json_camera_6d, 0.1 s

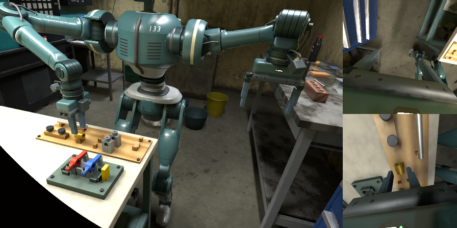R -330 48 753, -7 88 47, 24 -44 86, 36. L 260 -23 585, -7 88 47, -96 -18 19, 110. Base. Camera 488, 7 -88 -47
{"right": {"position": [-0.330, 0.048, 0.753], "rotation": [-0.967, -0.173, 0.185, 0.244, -0.445, 0.862], "gripper": 0.036}, "left": {"position": [0.260, -0.023, 0.585], "rotation": [-0.256, 0.440, -0.861, -0.964, -0.182, 0.194], "gripper": 0.110}, "base": [0.000, 0.000, 0.000]}

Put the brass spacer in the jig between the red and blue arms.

{"right": {"position": [-0.330, 0.052, 0.754], "rotation": [-0.967, -0.176, 0.187, 0.247, -0.445, 0.861], "gripper": 0.036}, "left": {"position": [0.260, -0.023, 0.585], "rotation": [-0.256, 0.440, -0.861, -0.964, -0.182, 0.194], "gripper": 0.110}, "base": [0.000, 0.000, 0.000]}
